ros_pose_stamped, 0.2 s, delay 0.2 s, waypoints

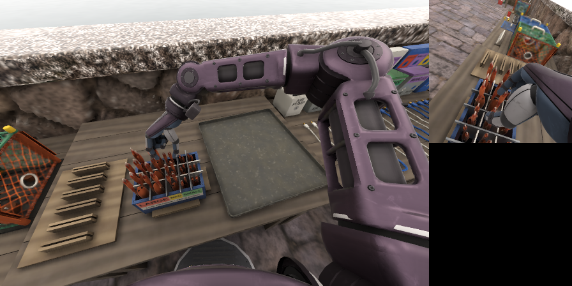R 348 121 212, -36 -3 -93, -9 100 0, 20, tips 13 16 105, 13 62 105, 6 37 62, -8 33 56, -18 33 50. Base. Head -1 50. Camera 128 -3 521, 64 -2 -77, -3 -100 0
pose: {position: {x: 0.3476, y: 0.1205, z: 0.2123}, orientation: {x: 0.043, y: -0.982, z: 0.008, w: 0.184}}
gripper: {position: 0.0203}
thumb: {thumb_x: 0.0128, thumb_y: 0.0164, thumb_z: 0.1047}
index: {index_x: 0.0128, index_y: 0.0619, index_z: 0.1052}
middle: {middle_x: 0.0055, middle_y: 0.0367, middle_z: 0.0618}
ring: {ring_x: -0.0081, ring_y: 0.0334, ring_z: 0.0555}
little: {little_x: -0.0176, little_y: 0.0329, little_z: 0.0496}
base: {forward: 0.0000, left: 0.0000, turn_left: 0.000}
head: {pan: -0.026, tilt: 0.872}

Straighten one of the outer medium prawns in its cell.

pose: {position: {x: 0.3365, y: 0.1186, z: 0.1829}, orientation: {x: 0.044, y: -0.982, z: 0.008, w: 0.184}}
gripper: {position: 0.0200}
thumb: {thumb_x: 0.0127, thumb_y: 0.0165, thumb_z: 0.1047}
index: {index_x: 0.0127, index_y: 0.0617, index_z: 0.1052}
middle: {middle_x: 0.0055, middle_y: 0.0369, middle_z: 0.0614}
ring: {ring_x: -0.0082, ring_y: 0.0334, ring_z: 0.0555}
little: {little_x: -0.0183, little_y: 0.0329, little_z: 0.0498}
base: {forward: 0.0001, left: -0.0002, turn_left: 0.000}
head: {pan: -0.035, tilt: 0.871}
